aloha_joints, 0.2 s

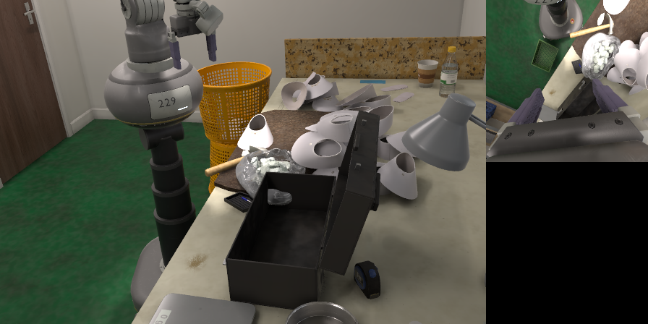R joints -9 10 -8 132 2 39 0, 368 11 445, 0 0 -100, 0 100 0, 94. Torso joints 319. Camera 1577 -499 798, -79 41 -46, 49 87 -8
[-0.154, 0.172, -0.132, 2.295, 0.036, 0.676, -0.005, 1.00, 0.319]

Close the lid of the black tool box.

[-0.153, 0.176, -0.132, 2.296, 0.037, 0.671, -0.006, 1.00, 0.319]
